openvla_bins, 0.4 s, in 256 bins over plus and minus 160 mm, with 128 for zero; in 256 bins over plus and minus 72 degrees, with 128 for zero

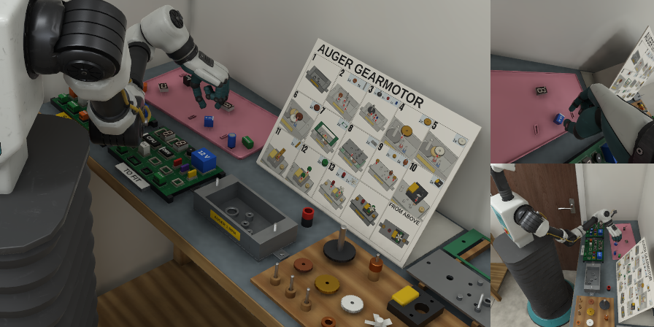R -80 -136 1856, -6 81 58, 100 4 4, 8, tips 15 31 124, 16 64 125, 7 44 74, -10 40 66, -21 39 59. Base. Camera 1039, 6 -81 -58

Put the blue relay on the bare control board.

127 135 138 127 130 129 40 128 128 128 128 128 128 128 128 128 128 128 128 128 128 128 128 128 128
